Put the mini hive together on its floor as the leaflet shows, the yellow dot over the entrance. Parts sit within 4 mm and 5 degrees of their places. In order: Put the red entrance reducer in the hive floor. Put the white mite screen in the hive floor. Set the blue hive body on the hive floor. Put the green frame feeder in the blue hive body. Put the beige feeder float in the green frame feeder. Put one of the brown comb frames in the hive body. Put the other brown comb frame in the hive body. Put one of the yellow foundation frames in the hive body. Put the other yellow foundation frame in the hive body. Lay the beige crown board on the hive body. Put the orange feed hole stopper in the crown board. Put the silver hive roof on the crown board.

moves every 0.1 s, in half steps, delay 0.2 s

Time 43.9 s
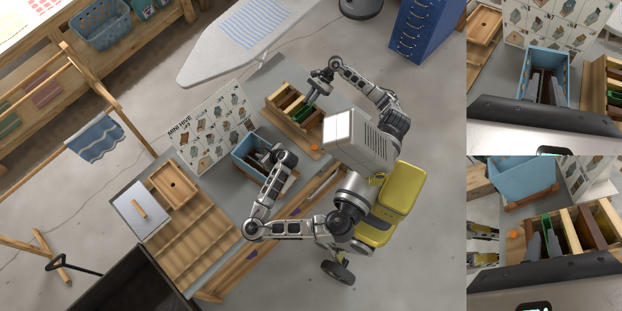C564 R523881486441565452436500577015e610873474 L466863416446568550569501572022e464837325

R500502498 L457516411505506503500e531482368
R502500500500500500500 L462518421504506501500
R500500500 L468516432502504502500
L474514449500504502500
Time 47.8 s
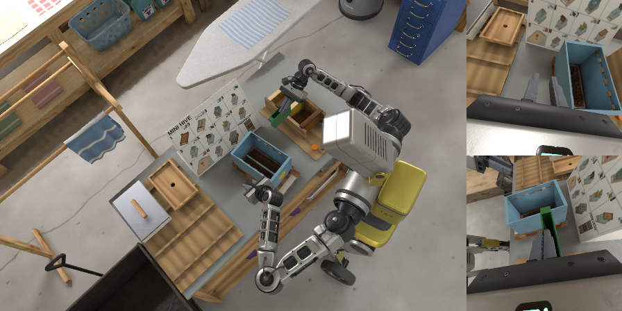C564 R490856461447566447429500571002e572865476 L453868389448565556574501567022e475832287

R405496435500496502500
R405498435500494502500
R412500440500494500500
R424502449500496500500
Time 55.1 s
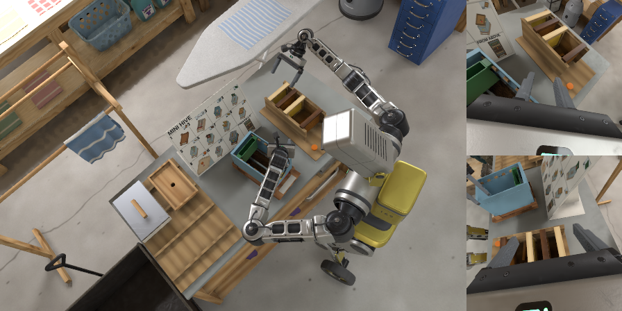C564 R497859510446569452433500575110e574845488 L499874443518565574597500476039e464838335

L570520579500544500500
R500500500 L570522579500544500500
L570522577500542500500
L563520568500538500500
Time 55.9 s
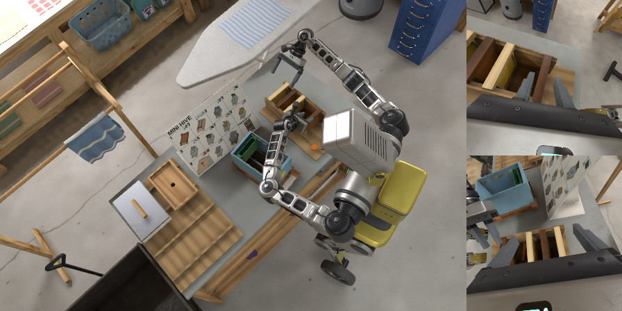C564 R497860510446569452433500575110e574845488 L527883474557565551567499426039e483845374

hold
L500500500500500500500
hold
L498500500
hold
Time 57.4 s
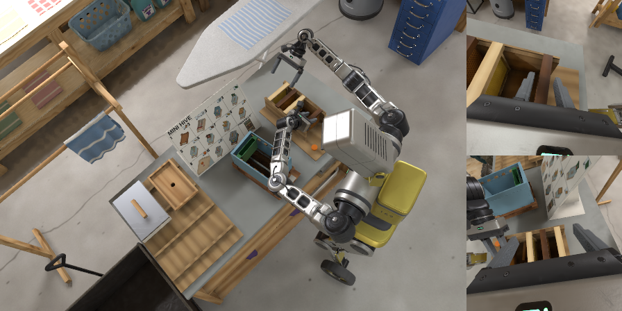C564 R497860510446569452433500575110e574845488 L530893476557565549565500424039e489850378

hold
L500500500500500502461
hold
hold
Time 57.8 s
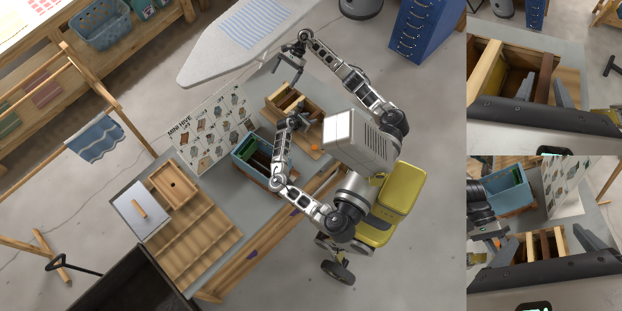C564 R497860510446569452433500575110e574845488 L530894476557566549565500424031e489851378

L500500500
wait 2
L500472500
L500444500
L500414500
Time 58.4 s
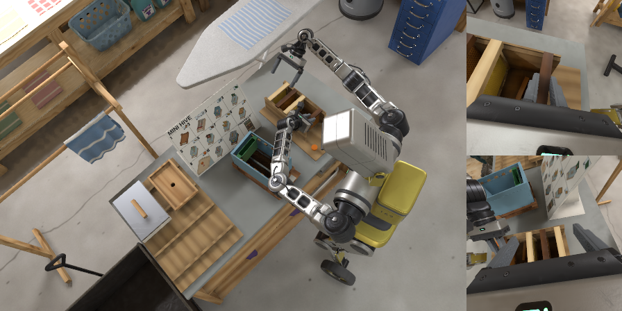C564 R497860510446569452433501575110e574845488 L530890476557566550565501424021e489850378

L498398498500500498500
L492392489
R502502498502500500460 L486398476500498500500
R514514484505500493460 L474412449500496500500
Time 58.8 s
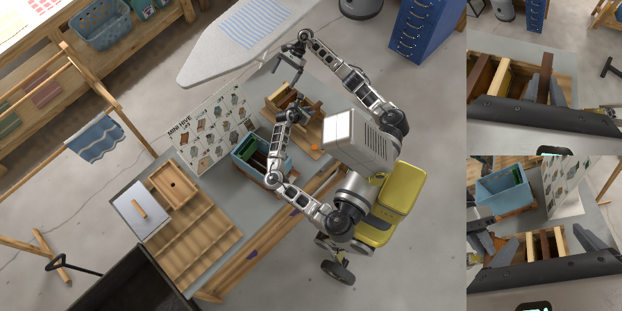C564 R497860510446569452433501575110e574845488 L529871476557566549565500424021e484839377

R530528469510500486466 L463430427500496498500
R548544453517502481500 L455448412500496498500
R560558441523502476500e581540500 L452458406500496498500
R563566434522500474500 L451466404498496500500
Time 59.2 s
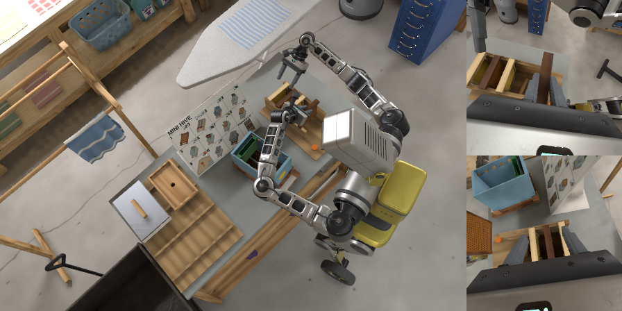C564 R505867502454579460434500575068e582852487 L520854459555565552568500427021e473832364

R563570436521500475500 L449472402498496500500
R560574441521502475500 L449478400498496498500
R557578445521500475500 L449482400500496498500
R546576455515500480500 L449486400500496498500
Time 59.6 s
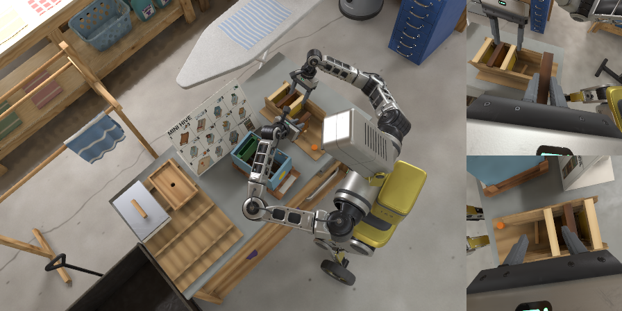C564 R518882489470592475435499576068e599858486 L510848438553566554571500430021e464830343

R535570466510500486500 L447488401498496498500
R521556481507500491500 L447490401498494500500
R509538491 L449492400500494500500e512494391
R501518496 L452494406500496498500
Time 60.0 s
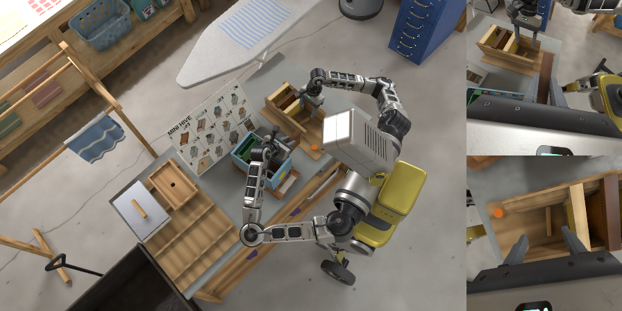C564 R525896483479596482435500576068e606860484 L499845416551566556574499433021e463830320

L458494419500498498500
R500502500 L469498440498498500500
L478500461498498500500
L489500481
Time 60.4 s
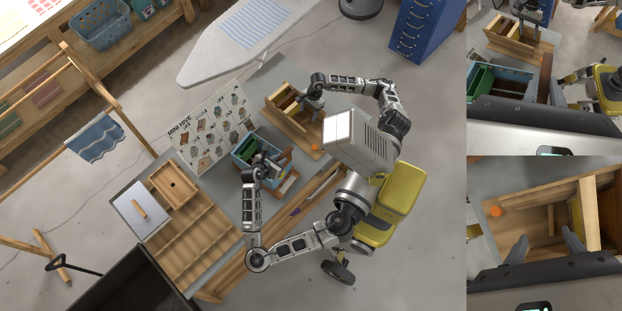C564 R525897483479596482435500576068e606861484 L491844402550566557576499435021e467829302

hold
hold
hold
hold
R489516492
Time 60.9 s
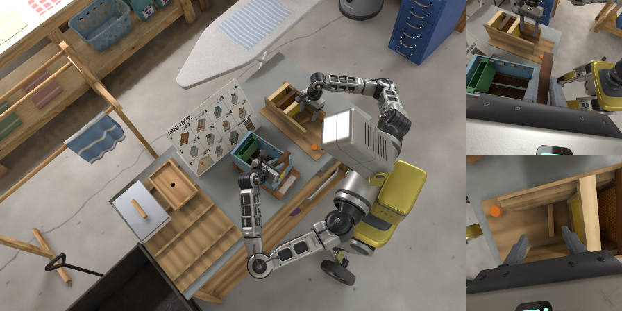C564 R525898483479596482435500576068e606861484 L490844399550566557576498435021e468829300

R477532481
R477540479502500500500
R481538483
R490536489
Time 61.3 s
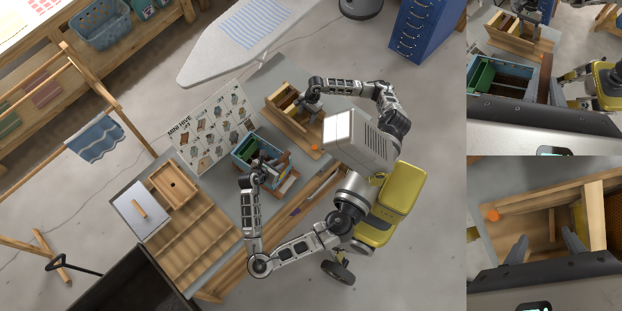C564 R521903480479596482435500576068e603864482 L490844399550566557576498435021e468829300

R495534497
R498534500
R500534500
R502530500e501514490
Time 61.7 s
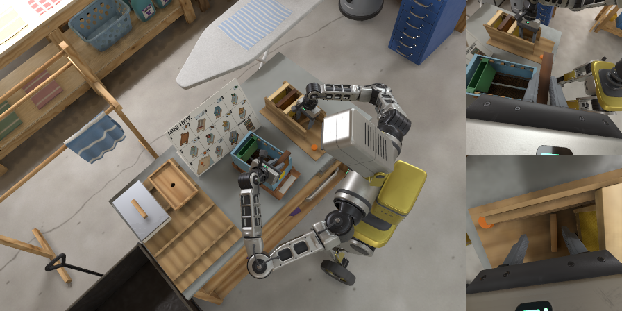C564 R520911478479596483435500576068e602867480 L490844399550566557576499435021e468829300

R500526500
R500516500
L500500500
hold
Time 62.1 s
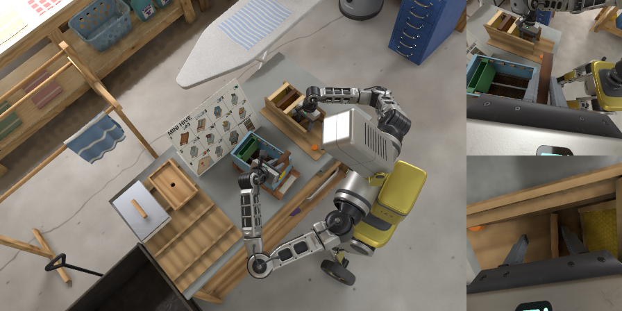C564 R520916478479596483435500576068e603869479 L490844399550566557576498435021e468829300

R500500500500500500460
R500500500500500500460
R500500500500500500460
R500500500500500500472
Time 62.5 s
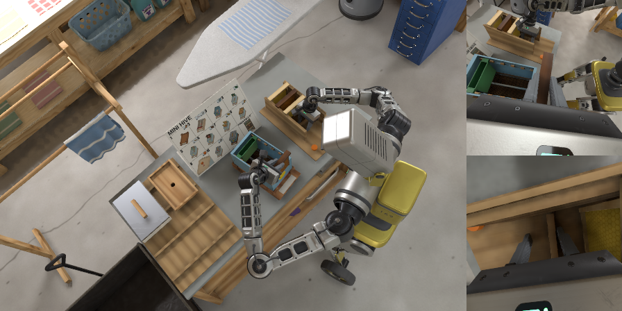C564 R520916478479596483435500576028e603869479 L490844399550566557576499435021e468829300

hold
hold
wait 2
R500474502
R503446504
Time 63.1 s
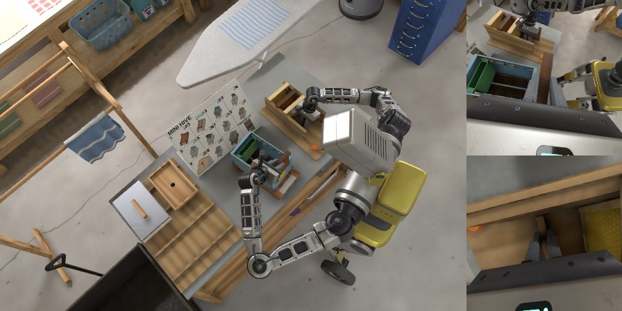C564 R520916478479596483435500576013e603869479 L490844399550566557576498435021e468829300

R505418505
R505404503
R500396502
R489398494
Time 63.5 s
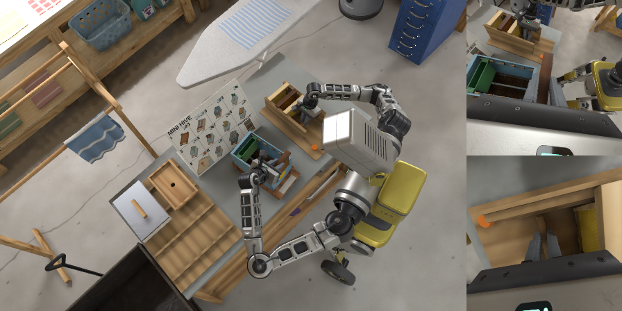C564 R521903479479596483435499576013e602864483 L490844399550566557576498435021e468829300

R465410479500498498500e446466520
R438428463500494498500e422460518
R420446453500494500500e413458511
R413458448498494500500e407464500
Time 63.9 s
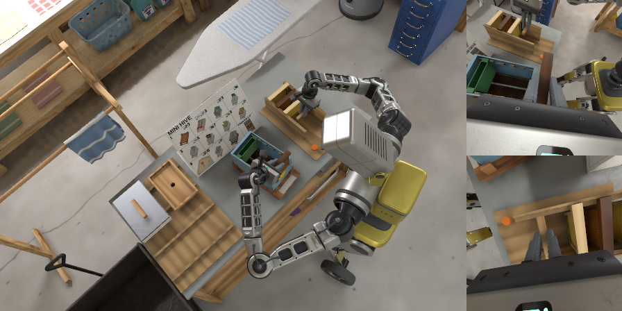C564 R516883476480596483434500575013e591856487 L490844400550566557576499435021e468829300

R411468446498494500500e405476486
R409474445500494502500e408470481
R407480443500494502500e409468473
R407482445500494502500
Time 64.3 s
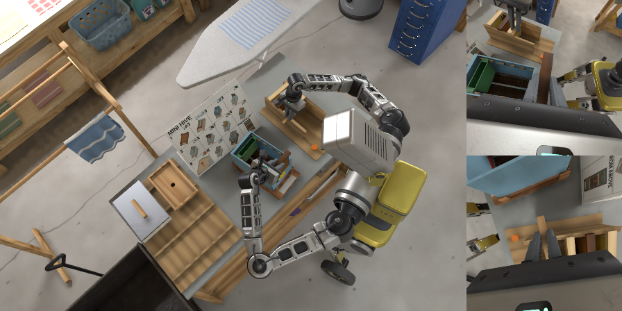C564 R497874465481596481431501572013e570849485 L490844400550566557576498435021e468829300

R407488445500494502500
R405490443500494502500
R405492443500494500500
R407494445500494500500
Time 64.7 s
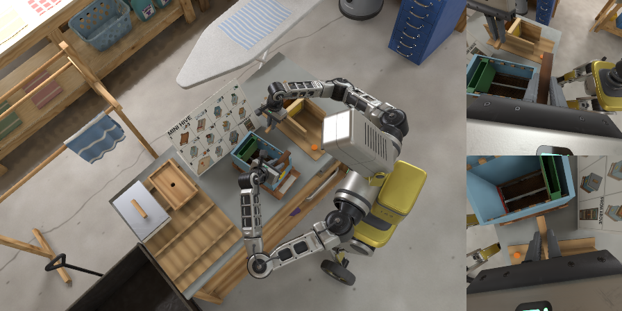C564 R474870451482596480427501568013e551843475 L490844400550566557576499435021e468829300

R414496450500496502500
R425498457501496504500
R445500468
R465502479500498502500
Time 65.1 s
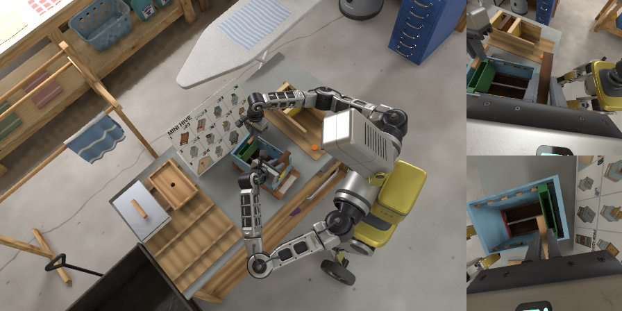C564 R458869441483596479425501566013e535834459 L490844399550566557576498435021e468829300

R482502490
hold
hold
hold
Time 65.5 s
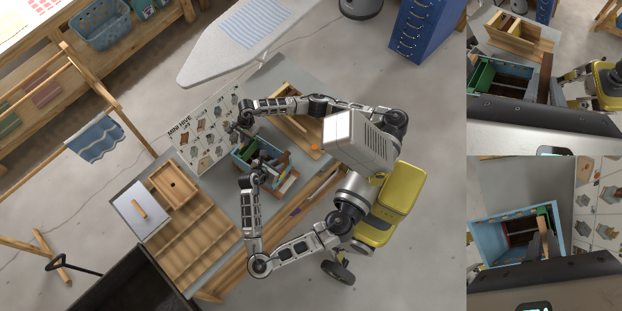C564 R451869437483596479424500565013e531831454 L490844399550566557576499435021e468829300

hold
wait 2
R500516502
R500532502
R500536500
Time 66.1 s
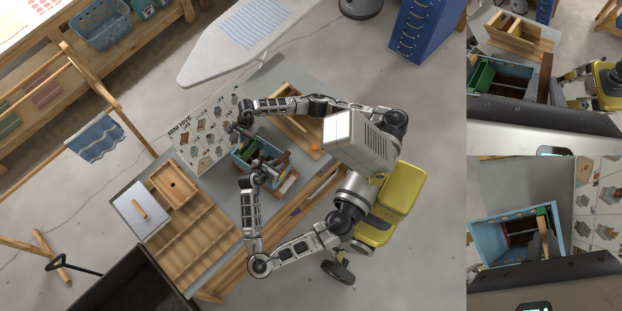C564 R451870437482596479424500565013e532832454 L490844399550566557576498435021e468829300

R500528500
R500524500
R500522500
R500520500
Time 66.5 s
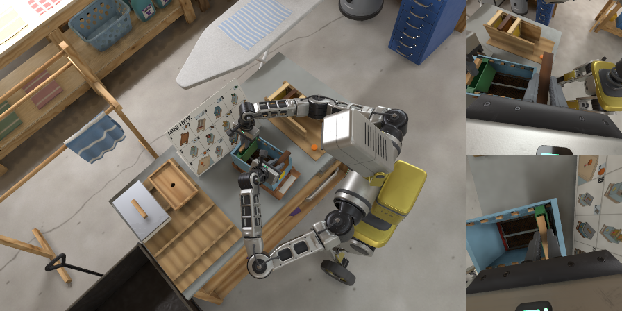C564 R451877437482596479424500565013e532836454 L490844399550566557576498435021e468829300

R500518500
hold
hold
hold
